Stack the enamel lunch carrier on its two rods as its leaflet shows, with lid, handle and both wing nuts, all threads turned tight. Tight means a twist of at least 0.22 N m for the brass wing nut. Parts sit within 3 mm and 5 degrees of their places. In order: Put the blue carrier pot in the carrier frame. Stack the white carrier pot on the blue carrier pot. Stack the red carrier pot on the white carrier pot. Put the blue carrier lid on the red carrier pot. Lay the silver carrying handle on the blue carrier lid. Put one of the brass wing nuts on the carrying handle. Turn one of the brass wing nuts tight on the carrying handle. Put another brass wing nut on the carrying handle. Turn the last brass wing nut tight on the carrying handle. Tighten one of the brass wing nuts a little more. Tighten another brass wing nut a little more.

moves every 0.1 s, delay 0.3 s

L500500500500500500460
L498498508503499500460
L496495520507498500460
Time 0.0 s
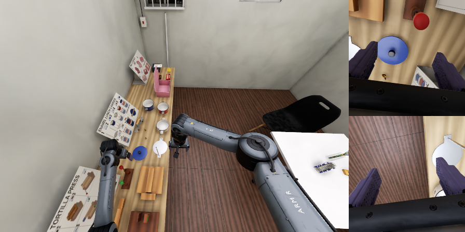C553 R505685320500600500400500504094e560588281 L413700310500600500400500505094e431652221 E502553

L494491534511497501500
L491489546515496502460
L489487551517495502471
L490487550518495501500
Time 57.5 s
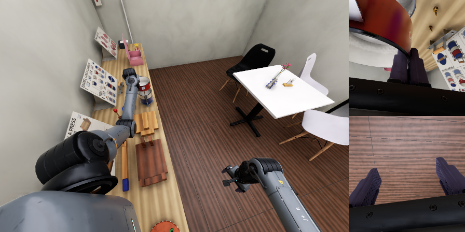C554 R577685272500600500450500587094e573588205 L417653445482579558404500471008e434632327 E560554

hold
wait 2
L500494501
L500490500
L500492500
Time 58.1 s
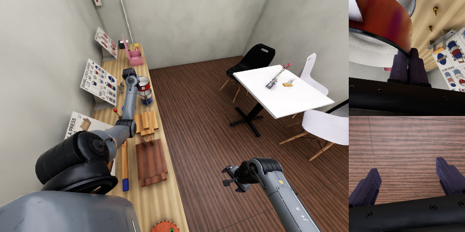C554 R577685272500600500450500587094e573588205 L417653445482579559404499471008e434632327 E560554

hold
hold
hold
hold
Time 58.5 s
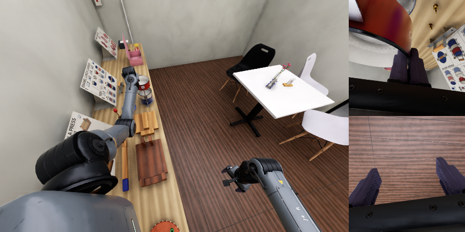C554 R576685272500600500450500587094e573588205 L417650445482579559404499471008e434631327 E560554

L500500500
L500502500
L500504500
L501505500
L501505500
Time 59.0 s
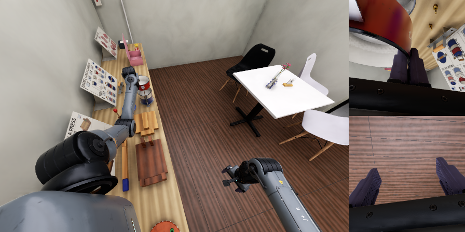C554 R577685272500600500450500587094e573588205 L417650445482579559404499471008e434631327 E560554

L500505500
L500503500
L500498500
hold
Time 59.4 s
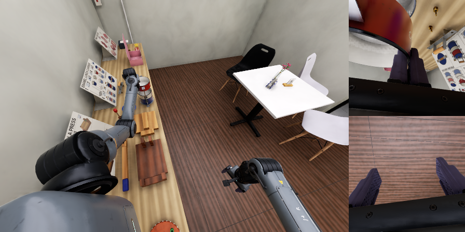C554 R577685272500600500450500587094e573588205 L417653445482579559404500471008e434632327 E560554

hold
hold
hold
hold
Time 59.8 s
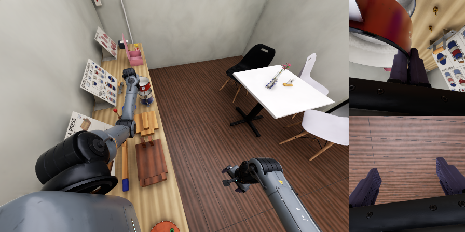C554 R577685272500600500450500587094e573588205 L417653445482579559404499471008e434632327 E560554

L500494500
L500490500500501500500
L500492500
hold
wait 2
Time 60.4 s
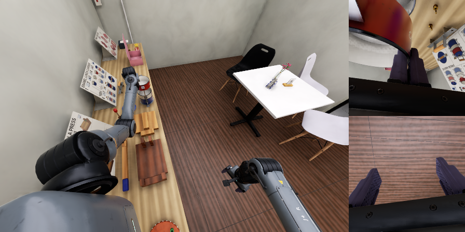C554 R576685272500600500450500587094e573588205 L417650445482579559404499472008e434631327 E560554

hold
L500500500
L500503500
L500504500
L501505500
L501505500
L500504500
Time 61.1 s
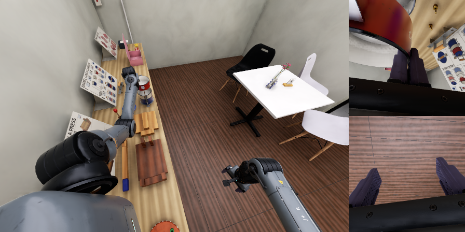C554 R577685272500600500450500587094e573588205 L417651445482579559404499471008e434632327 E560554

L500504500
hold
hold
L500502500499499500500
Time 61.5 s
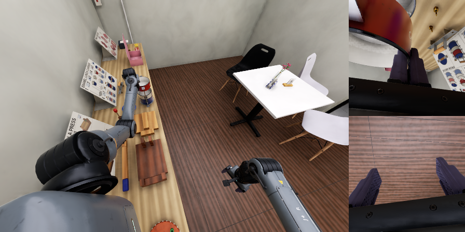C554 R577685272500600500450500587094e573588205 L417652445482579559404500472008e434632326 E560554

hold
hold
L500498500
L500495501
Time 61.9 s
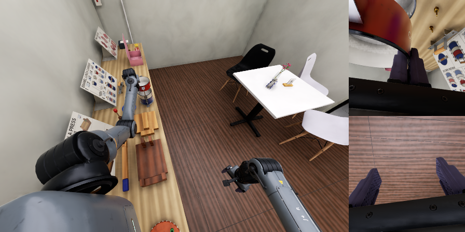C554 R577685272500600500451500587094e573588205 L417653445483579559404500471008e435632326 E560554

L499495501
L499496501
L500498501500500500500
L500501501
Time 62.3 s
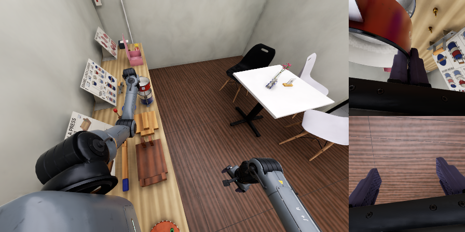C554 R576685272500600500450500587094e573588205 L417653445482579558404499471008e434632327 E560554

L500503501
L500504501
L500504500
hold
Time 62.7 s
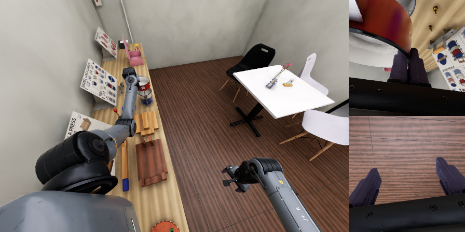C554 R577685272500600500450500587094e573588205 L417652446482579558404499471008e434631327 E560554

hold
hold
L500510501
L501521501501500500500
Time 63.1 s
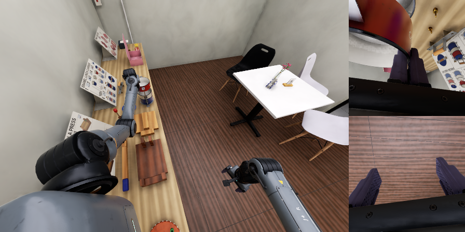C554 R577685272500600500451500587094e573588205 L417654446482579558404499471008e434631327 E560554

L501523500
L500522499
L499517500
L499508501500500501516
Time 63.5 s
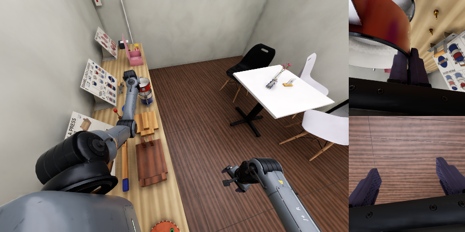C554 R576685272500600500450500587094e573588205 L417658446482579559404500472008e436633326 E560554

L500504501
L500502500
hold
hold
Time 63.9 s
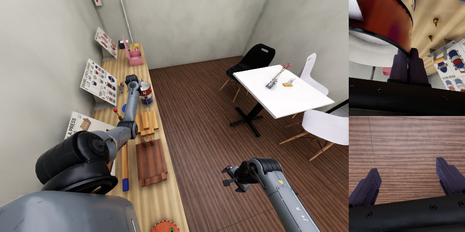C554 R576685272500600500450500587094e573588205 L417665446481579559404498471008e436633325 E560554

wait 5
L500500499
hold
hold
hold
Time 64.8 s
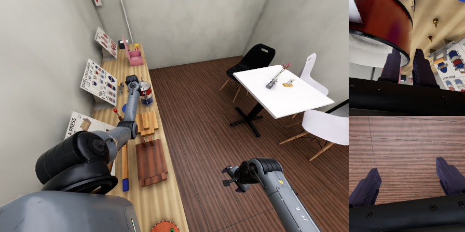C554 R577685272500600500450500587094e573588205 L417666446481579559404498471024e436633325 E560554

L500485500500500500526
L498470498499499500500
L485468487497494498500
L471477475495489497500
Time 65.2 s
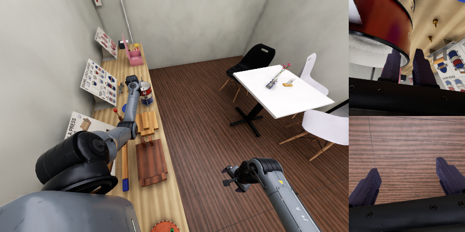C554 R577685272500600500450500587094e573588205 L417665445481579558404498471024e436634325 E560554

L463499467494488496500
L463521466494487496500
L471542472493487496500
L479553480494488497500
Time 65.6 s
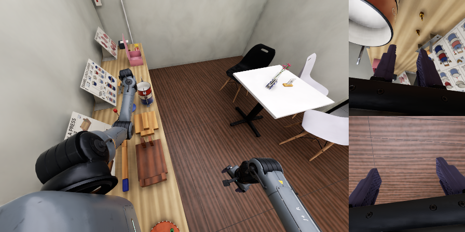C554 R576685272500600500450500587094e573588205 L409653438477582553408500461044e431633325 E560554

L485556486494489497500
L489554488495490497500
L492543491496492498500
L495530493497494499500
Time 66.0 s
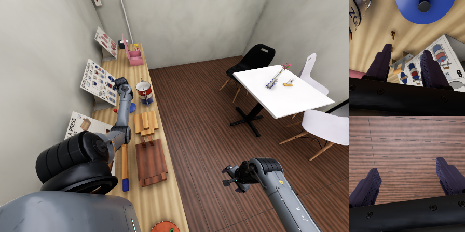C554 R577685272500600500450500587094e573588205 L397672427474588540417500444050e427637319 E560554

L497515497
hold
hold
hold
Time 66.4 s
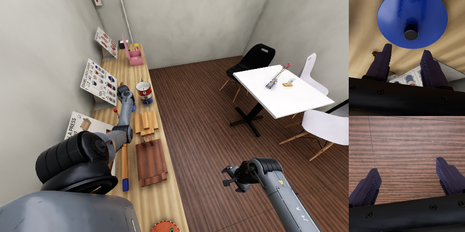C554 R577685272500600500450500587094e573588205 L393689424472591532424499435050e430636320 E560554

L500510500
L500520499
L500523499
L500520500
L500511500
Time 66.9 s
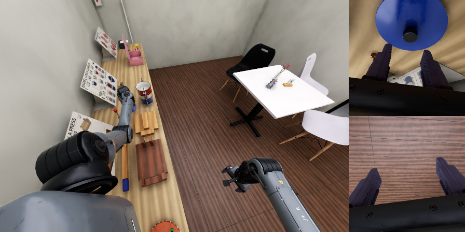C554 R576685272500600500451500587094e573588205 L393691424472591532424499436050e430636320 E560554

L500503500
hold
L500500500500500500460
L500500500500500500460
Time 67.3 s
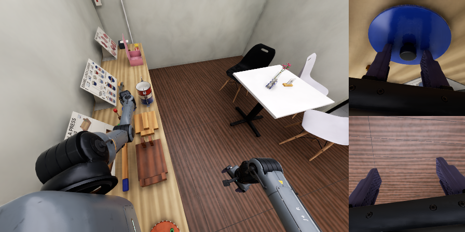C554 R576685272500600500450500587094e573588205 L393699423472591532424499435050e431636321 E560554

L500500500500500500460
L500500500500500500460
L500500500500500500468
hold
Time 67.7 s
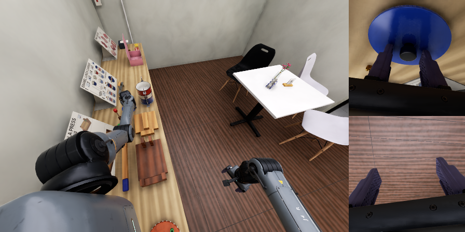C554 R577685272500600500450500587094e573588205 L393700423472591532424499435032e431636321 E560554

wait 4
L501486501500501500500
L502470501500502500500
L504457504500506500500
L507450506500509500500
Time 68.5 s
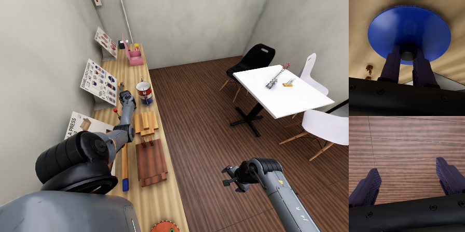C554 R577685272500600500450500587094e573588205 L393699423472591532423499436025e431636320 E560554

L509446507500510500500
L510446508500510499500
L511447509500511499500
L514448511500512500500
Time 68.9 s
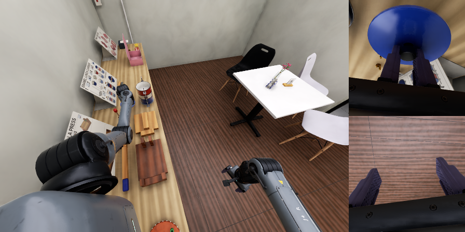C554 R577685272500600500451500587094e573588205 L395682425475590534418499442025e429637319 E560554

L523454516500513500500
L531463522500513500500
L538476527500512500500
L543488529500512500500
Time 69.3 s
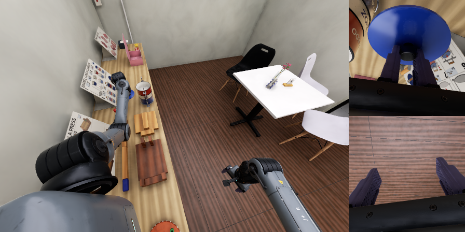C554 R576685272500600500450500587094e573588205 L401659428481591538410500457025e426634323 E560554

L545498530500512500500
L543505529500511500500
L533513522500510500500
L521517513501508499500
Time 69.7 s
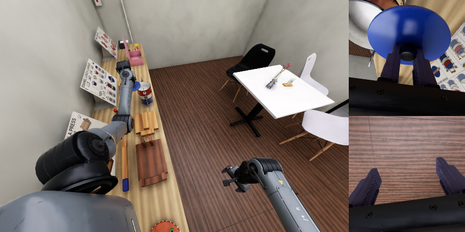C554 R576685272500600500450500587094e573588205 L419648441489591541403499477025e434624334 E560554

L510513505501505499500
L503505501
L500500501500500500500
hold
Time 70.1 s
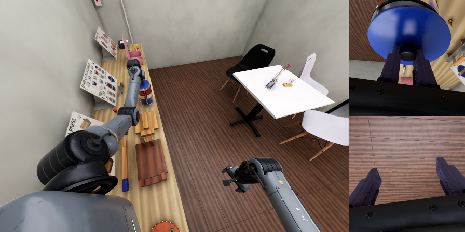C554 R577685272500600500450500587094e573588205 L432654449496591542400500490025e440620338 E560554

L500500500
hold
L500502500
L499503500
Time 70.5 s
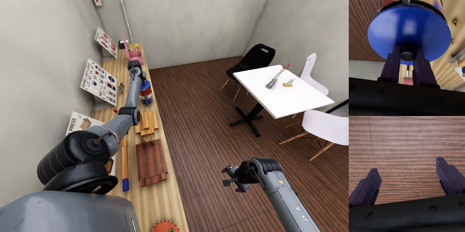C554 R576685272500600500450500587094e573588205 L432654449496591542400500491025e440620338 E560554

L499504500499500501500
L500505500
L500504501
L500504500
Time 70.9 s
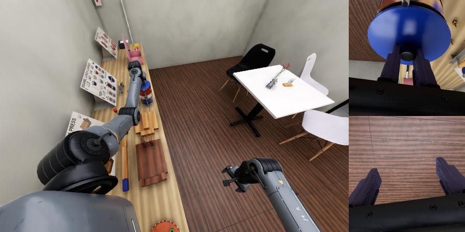C554 R577685272500600500450500587094e573588205 L432655449496591542400499491025e440620338 E560554

L500504500
L500504500
hold
L501503499500500500500
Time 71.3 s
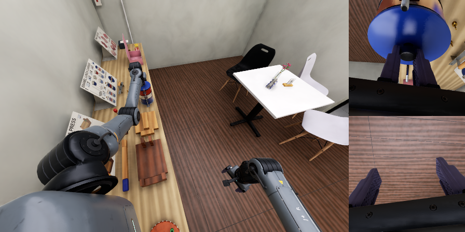C554 R576685272500600500450500587094e573588205 L432657450495591541400499491025e440620338 E560554

hold
hold
L500500499500500500500
hold
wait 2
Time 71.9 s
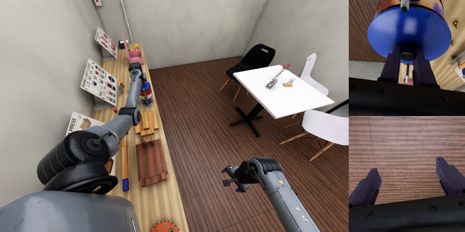C554 R576685272500600500451500587094e573588205 L432657450495591542400499491025e440620338 E560554

L500501500500500500520
hold
hold
hold
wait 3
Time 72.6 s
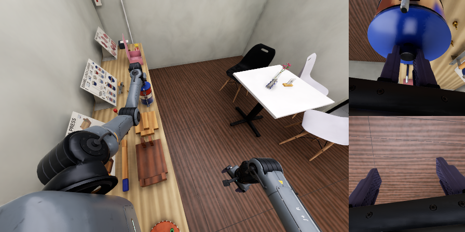C554 R576685272500600500450500587094e573588205 L432658450495591542400499491027e440620338 E560554

hold
L497487500501502500500
L494475501503504499500
L489473503505507499500
L487478503506509499500
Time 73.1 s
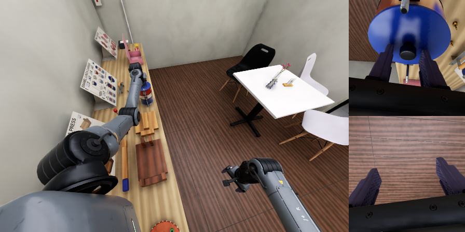C554 R577685272500600500450500587094e573588205 L432658450495591542400499491045e440620338 E560554

L491488502505506500500
L497497501
L500500500500501500500
hold
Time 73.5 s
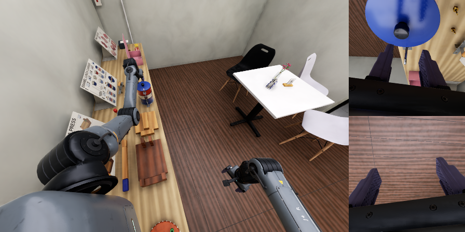C554 R576685272500600500450500587094e573588205 L428647451500588548400500500045e439621337 E560554

hold
B500501501
B504506505
B512516514
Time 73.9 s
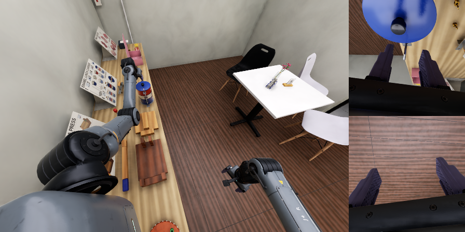C554 R576685272500600500450500587094e573588205 L427646451502587550400500503045e439621337 E560554

B520527524
B527537532
B531544538
B534548542
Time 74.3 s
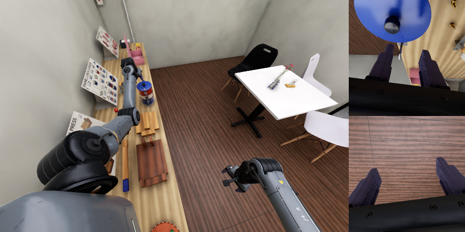C554 R577685271500600500451500587094e573588205 L427647450502587549400500503045e439621338 E560554

B534549542
B532546540
B529541536
B523532529
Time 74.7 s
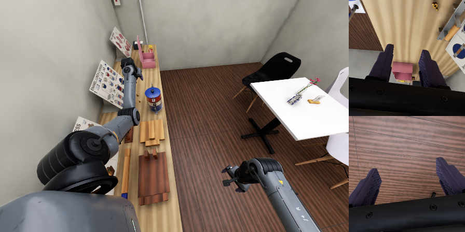C554 R577685272500600500450500587094e573588205 L427646451502587550400500503045e439621337 E560554

B516522520
B508511510
hold
hold
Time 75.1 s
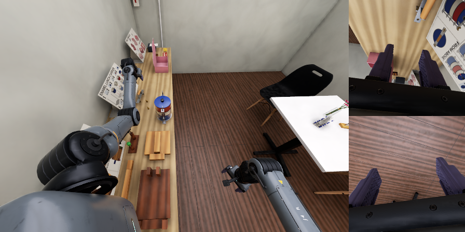C554 R576684273500600500450500587094e573588204 L427646451502587550400500503045e439621337 E560554

hold
hold
hold
hold
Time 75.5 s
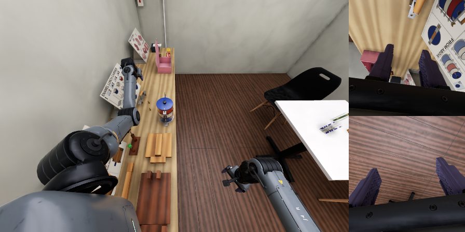C554 R577685272500600500451500587094e573588205 L427646451502587549400500503045e439621337 E560554

hold
hold
L500502500
L498511501501501500500
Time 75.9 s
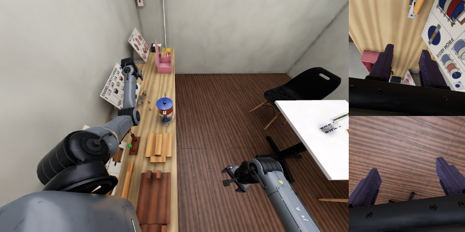C554 R577685272500600500450500587094e573588205 L427646451502587550400500503045e439621337 E560554

L496522501502503500500
L495535501503504500500
L494543502504505500500
L493545502504506500500
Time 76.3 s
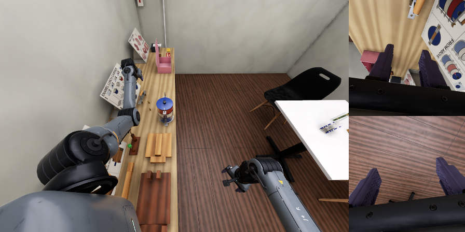C554 R577685272500600500450500587094e573588205 L427648451502587550400500503045e440622337 E560554

L493541502504505500500
L495532501503504500500
L497521501502503500500
L498509501
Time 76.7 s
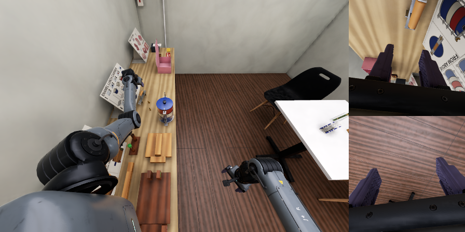C554 R577685272500600500451500587094e573588205 L424665452506584554401500511045e440625334 E560554

L500502500501500500500
hold
hold
L499507501
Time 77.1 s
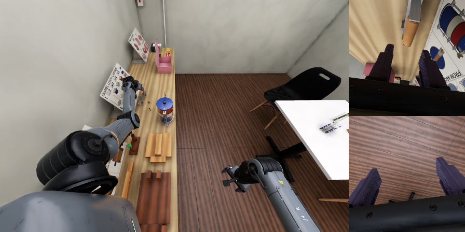C554 R576685272500600500450500587094e573588205 L422675452509582556401500515045e439626333 E560554

L499515501
L500519500
L500520499
L500518500
